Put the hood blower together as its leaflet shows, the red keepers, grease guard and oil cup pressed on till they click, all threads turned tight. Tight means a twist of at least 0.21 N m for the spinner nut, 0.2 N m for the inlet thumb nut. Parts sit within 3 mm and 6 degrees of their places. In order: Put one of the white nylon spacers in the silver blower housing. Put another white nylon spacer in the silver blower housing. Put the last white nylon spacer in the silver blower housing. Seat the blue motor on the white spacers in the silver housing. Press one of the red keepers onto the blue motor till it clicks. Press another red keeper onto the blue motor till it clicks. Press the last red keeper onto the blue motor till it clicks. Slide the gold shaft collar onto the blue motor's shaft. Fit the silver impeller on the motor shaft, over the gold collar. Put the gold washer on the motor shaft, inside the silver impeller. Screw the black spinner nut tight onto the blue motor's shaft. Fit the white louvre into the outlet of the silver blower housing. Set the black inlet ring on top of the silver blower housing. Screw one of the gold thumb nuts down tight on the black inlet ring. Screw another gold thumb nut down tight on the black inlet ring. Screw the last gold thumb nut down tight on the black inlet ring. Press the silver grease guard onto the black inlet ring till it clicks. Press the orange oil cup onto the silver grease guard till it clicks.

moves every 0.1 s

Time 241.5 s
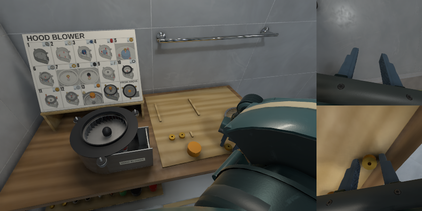C540 R568623332500600500583500444037e615535284 L457729135535590474504471404041e433606163 E460540

hold
hold
R500499500500500500477
hold
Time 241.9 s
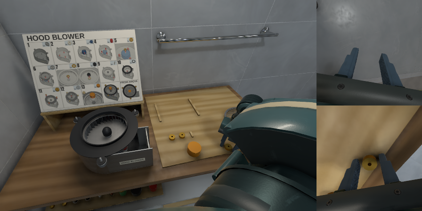C540 R568623332500600500583500444037e615535284 L457729135535590474504471404041e433606163 E460540

hold
hold
hold
hold
R492489500500497500500
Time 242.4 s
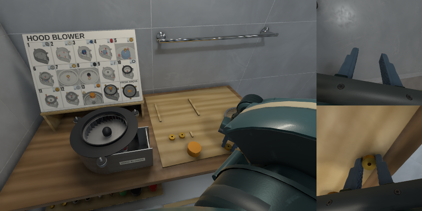C540 R568623332500600500583500444025e615535284 L457729135535590474504471404041e433606163 E460540

R483478501500495500500
R470474501500492500500
R459475501500489500500e494506526
R453478500500487500500e490509536
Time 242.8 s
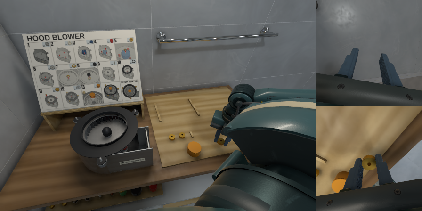C540 R559614333500600500588500452025e614536290 L457729135535590474504471404041e433606164 E460540

R451481499500487500500e485507542
R451483498500487500500e481505545
R450483496499487500500
R450484494499486501500
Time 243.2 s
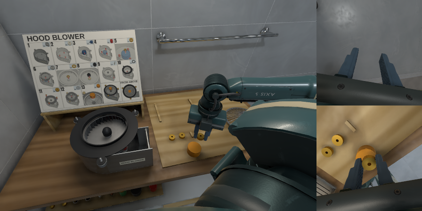C540 R535605332501600500596499473025e605538310 L457729135535590474504471404041e434606164 E460540

R451485493500486501500
R451486491500487500500
R451486490500487500500
R450486489500487501500
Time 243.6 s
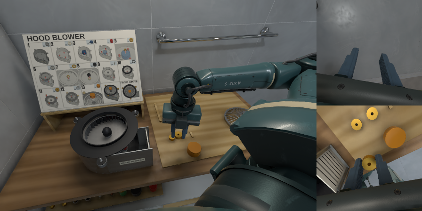C540 R513598328501600500600499493025e588538330 L457729135535590474504471404041e434606164 E460540

R450486487500487501500
R451486485499487500500
R452487484499487500500e444491523
R452487484500488501500
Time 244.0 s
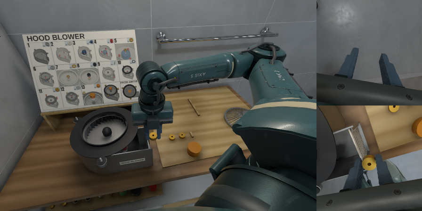C540 R492592322501600500599499513025e564536343 L457729135535590474503471404041e433606163 E460540

R453487483500488501500
R453488481500487501500
R454489480500487500500
R454490479500488500500
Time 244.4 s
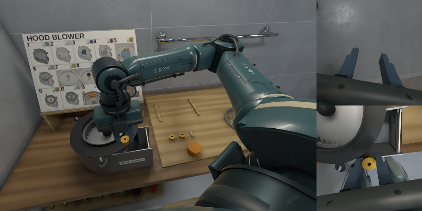C540 R471587314501600500595499531025e538533346 L457729135535590474504471404041e433606163 E460540

R457493479500489501500
R467500484500492501500e464498495
R479506489500495501500e478500496
R490506495500497501500e490501498
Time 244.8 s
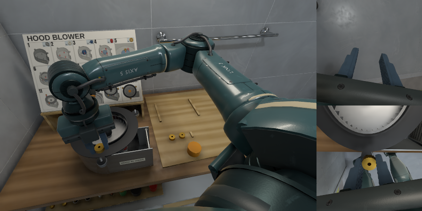C540 R457587307500600501590500543025e521532344 L457729135535590474504471404041e433606164 E460540

hold
hold
hold
hold
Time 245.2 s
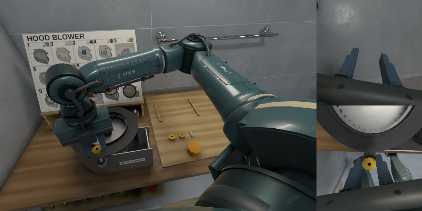C540 R456587307500600501590500544025e521532344 L457729135535590474504471404041e433606163 E460540

R500502499
R501503498
R501504498
R501504498
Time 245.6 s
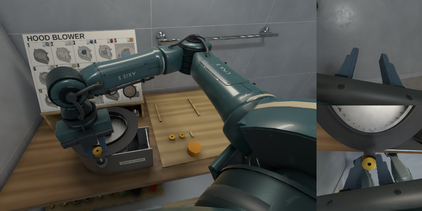C540 R456589306500600501590500544025e521533344 L457729135535590474504471404041e433606164 E460540

R501504498
R501504498
R501504498
R501504498
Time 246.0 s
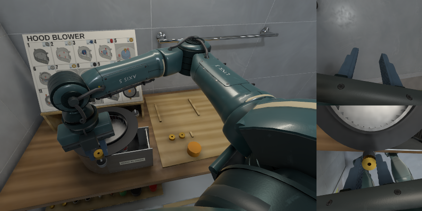C540 R457591305500600501590500544025e521534344 L457729135535590474504471404041e433606163 E460540

R500504498
R500504499
R500504500
R500505501
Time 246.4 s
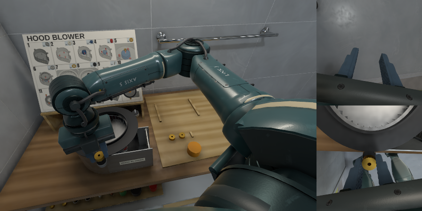C540 R457592305500600501590500544025e520535344 L457729135535590474504471404041e433606163 E460540

R500505500
R500505500
R500505500
R500504500
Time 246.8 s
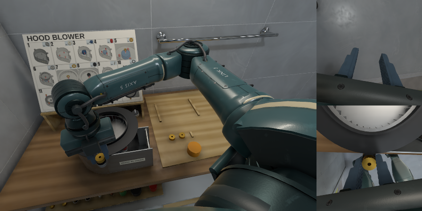C540 R457595305500600501590500544025e520536344 L457729135535590474504471404041e433606164 E460540

R500502500
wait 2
R500502500499511500500
R500502500499524500500
R500502500500538500500
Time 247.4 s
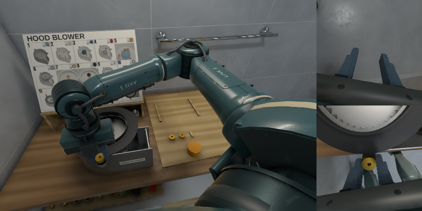C540 R457595305500600500596500528025e520536344 L457729135535590474504471404041e433606164 E460540

R500502500499549500500
R500502500499554500500e500499500
R500502500499555499500
R500502500499555499500
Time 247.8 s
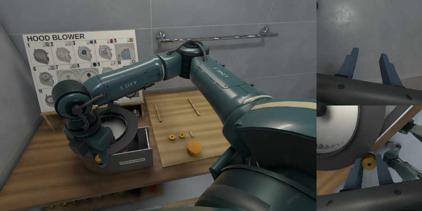C540 R457595305500600500589500453025e520536344 L457729135535590474504471404041e433606164 E460540

R500502500499555500500
R500502500500555500500
R500502500499555499500
R500502500499555499500e500498500
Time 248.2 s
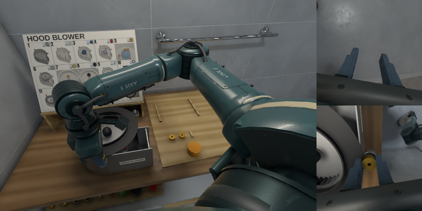C540 R457595305500600500526500404025e520537344 L457729135535590474504471404041e433606164 E460540

R500502500499555499500
R500502500499555499500
R499502500499555500500
R499501500499555500500
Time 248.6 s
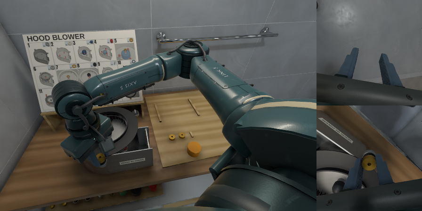C540 R457595305500600500448500415025e520536344 L457729135535590474504471404041e433606164 E460540

R499501500499555500500
R499501500499555500500
R499501501499555500500e500498499
R499501501499555500500
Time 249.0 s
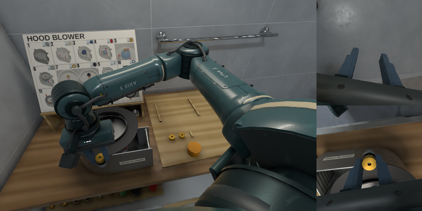C540 R457595304500600500404500471025e520536344 L457729135535590474504471404041e433606164 E460540

R499501501499555500500
R499501501499555500500
R500501501500551500500
R500501501500532500500
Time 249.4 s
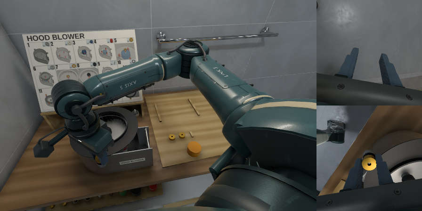C540 R457595305500600500417500556025e520536344 L457729135535590474504471404041e433606163 E460540

hold
hold
hold
R500501501500495500510
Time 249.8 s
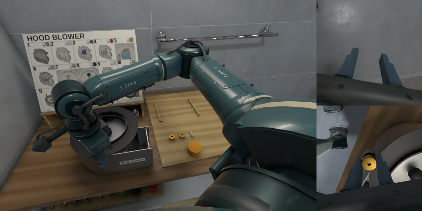C540 R457595305500600500424500564025e520536344 L457729135535590474504471404041e433606163 E460540

R500501501500486500500
R500501500500470500500
R500500499500455500500e500497500
R500499499500448500500
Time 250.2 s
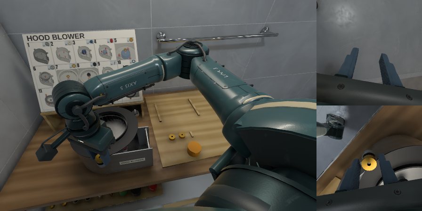C540 R457595305500600500404500527035e520536344 L457729135535590474504471404041e433606163 E460540

R500499500500446500500
R500500500500446500500
R500500500500446501500
R500500500500446501500
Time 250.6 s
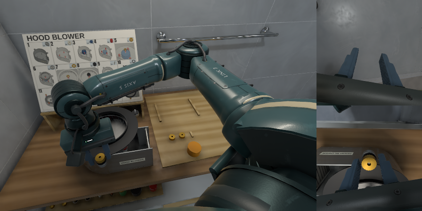C540 R457595305500600500414500449035e520536344 L457729135535590474504471404041e433606163 E460540

R500500500500446501500e500497500
R500500500501446501500
R500499501501446500500
R501500501500446500500
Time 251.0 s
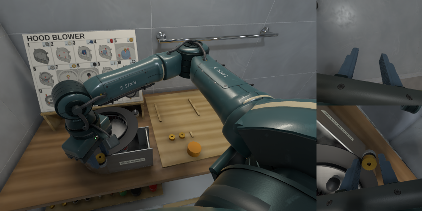C540 R457595305500600500479500402035e520535344 L457729135535590474504471404041e433606163 E460540

R500500500500446500500
R500500500500446501500
R500500500500447501500
R500500500500446500500
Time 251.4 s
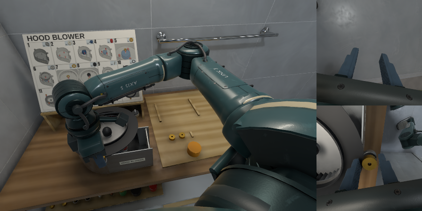C540 R457595305500600500556500417035e521537344 L457729135535590474504471404041e433606163 E460540

R500499500500446500500e499497500
R500499500500446500500
R500500500501446501500
R500500500500446501500
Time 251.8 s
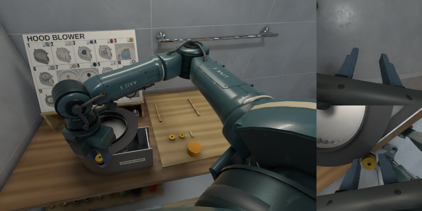C540 R457595305500600500599500484035e520536344 L457729135535590474504471404041e433606164 E460540

R500500500500446500500
R500500500501446500500
R500500500501447500500e499497499
R500500500500447500500
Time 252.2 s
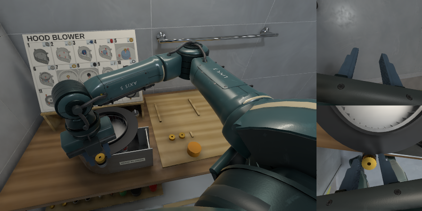C540 R457595305500600501579500561035e520536344 L457729135535590474504471404041e433606163 E460540

R500500500500446500500
R500500500500446500500
R500499500500446500500
R500499500500447500500
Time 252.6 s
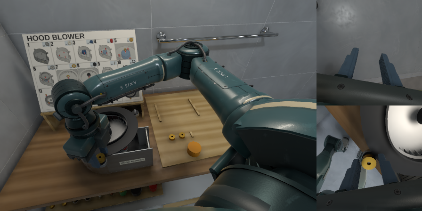C540 R457594305500600500510500600035e520536344 L457729135535590474504471404041e433606163 E460540

R500500500500450501500e500498500
R500500500500468501500
hold
hold
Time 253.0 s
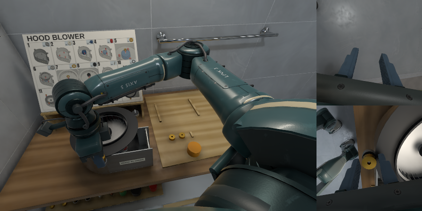C540 R457594305500600500462500593035e521536344 L457729135535590474504471404041e433606164 E460540

hold
R500500500500511500479
R500500500500524500500
R500500500500537499500
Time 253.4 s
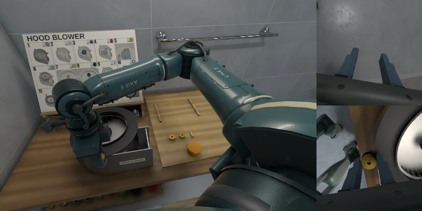C540 R457594305499600500479500598025e521536344 L457729135535590474504471404041e433606164 E460540

R500501501500547499500
R500501501500552500500
R500501501500553500500
R500501501500553499500e499497500
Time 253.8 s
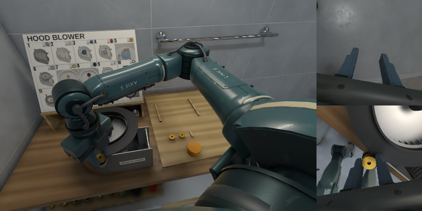C540 R457594305500600500551500586024e520537344 L457729135535590474504471404041e433606164 E460540

R500501501500553499500
R500501501499554500500
R500501501500554500500
R500501501500553499500
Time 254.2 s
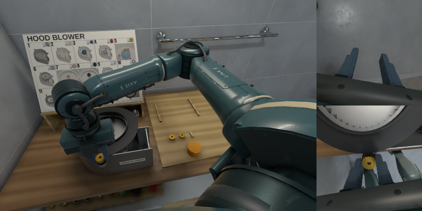C540 R457594305500600500597500523024e520536344 L457729135535590474504471404041e433606164 E460540

R500501501500553500500
R500501501500553499500e500497500
R500501501499553499500
R500501501500554499500
